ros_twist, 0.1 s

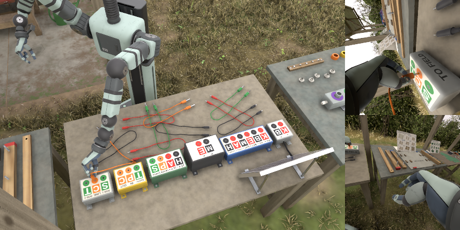R 350 -371 253, 6 54 -84, 99 -11 0, 14, tips 12 21 105, 13 58 105, 5 36 63, -9 34 56. L 714 240 96, 56 46 -68, -68 73 -7, 1, tips 11 -30 104, 13 -49 105, 6 -38 53, -9 -36 47. Base. Camera 993 780 1238, -53 -25 -81, -43 90 0

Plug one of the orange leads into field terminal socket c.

right_twist: {linear: {x: 0.000, y: 0.000, z: 0.000}, angular: {x: 0.00, y: 0.00, z: 0.00}}
right_gripper: {position: 0.014}
right_thumb: {thumb_x: 0.000, thumb_y: 0.000, thumb_z: 0.000}
right_index: {index_x: 0.000, index_y: 0.000, index_z: 0.000}
right_middle: {middle_x: 0.000, middle_y: 0.000, middle_z: 0.000}
right_ring: {ring_x: 0.000, ring_y: 0.000, ring_z: 0.000}
left_twist: {linear: {x: -0.006, y: 0.002, z: -0.017}, angular: {x: -0.02, y: -0.02, z: 0.00}}
left_gripper: {position: 0.000}
left_thumb: {thumb_x: 0.000, thumb_y: 0.000, thumb_z: 0.000}
left_index: {index_x: 0.000, index_y: 0.000, index_z: 0.000}
left_middle: {middle_x: 0.000, middle_y: 0.000, middle_z: 0.000}
left_ring: {ring_x: 0.000, ring_y: 0.000, ring_z: 0.000}
cmd_vel: {linear: {x: 0.000, y: 0.000}, angular: {z: 0.00}}
